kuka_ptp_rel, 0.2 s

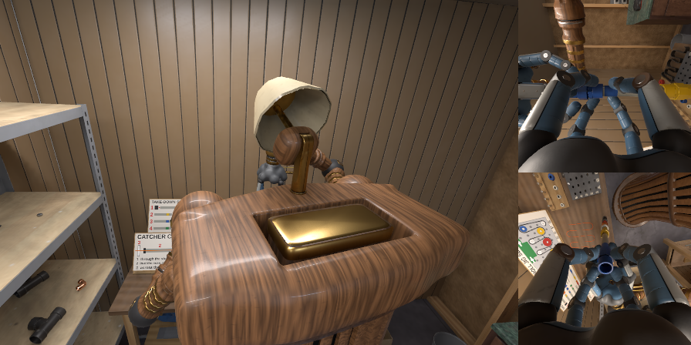R joints 32 90 -54 133 116 -115 -3, 413 -90 595, 0 1 -100, -33 94 1, 38, tips 0 -29 179, 29 0 179, 0 29 179, -29 0 179. L joints 58 35 -80 132 111 -62 0, 413 -82 531, -27 -96 1, -69 19 -70, 33, tips 0 24 178, 29 1 178, -1 -29 178, -24 -2 178. Torso joints 533. Base. Camera -453 298 1127, 86 -33 -39, -33 -94 5

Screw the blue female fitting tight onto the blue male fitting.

R: PTP_REL {A1 0.20, A2 -0.10, A3 -0.14, A4 -0.17, A5 0.05, A6 0.22, A7 -20.40}
R: GRIP(37.4)
L: PTP_REL {A1 -0.05, A2 0.03, A3 0.05, A4 -0.04, A5 0.03, A6 0.01, A7 0.00}
L: GRIP(18.1)
